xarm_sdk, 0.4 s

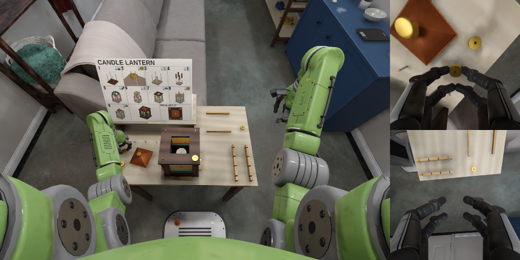R 494 -348 1092, 0 0 -100, 100 -8 0, 32, tips 18 -24 147, 18 24 147, -18 24 147, -18 -24 147. L 469 373 837, 0 0 -100, -50 86 0, 19, tips 18 18 146, 18 -17 146, -18 -6 142, -18 7 142. Base. Camera 100 0 1659, 50 0 -87, 0 -100 0
right.set_servo_cartesian([494.0, -347.8, 1092.5, -179.9, 0.2, 85.4])
right.set_gripper_position(216)
right.move_thumb(18.4, -24.3, 146.7)
right.move_index(18.4, 23.7, 146.5)
right.move_middle(-18.4, 23.9, 146.6)
right.move_ring(-18.4, -23.6, 146.6)
left.set_servo_cartesian([469.3, 373.3, 836.6, 180.0, 0.1, -149.8])
left.set_gripper_position(128)
left.move_thumb(18.4, 18.1, 146.1)
left.move_index(18.4, -16.8, 146.2)
left.move_middle(-18.4, -5.7, 142.3)
left.move_ring(-18.4, 7.0, 142.4)
base.move(0.0, 0.0, 0.0)

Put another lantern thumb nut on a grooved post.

right.set_servo_cartesian([494.1, -347.5, 1092.6, -180.0, 0.2, 85.4])
right.move_index(18.4, 24.0, 146.3)
right.move_middle(-18.4, 23.7, 146.5)
right.move_ring(-18.4, -23.5, 146.2)
left.set_servo_cartesian([473.0, 325.3, 882.7, 179.9, 0.1, -140.5])
left.set_gripper_position(30)
left.move_thumb(18.4, 6.5, 141.9)
left.move_index(18.4, -0.7, 140.1)
left.move_middle(-18.4, -1.6, 140.0)
left.move_ring(-18.4, 3.2, 140.3)
base.move(0.1, 0.0, 0.0)
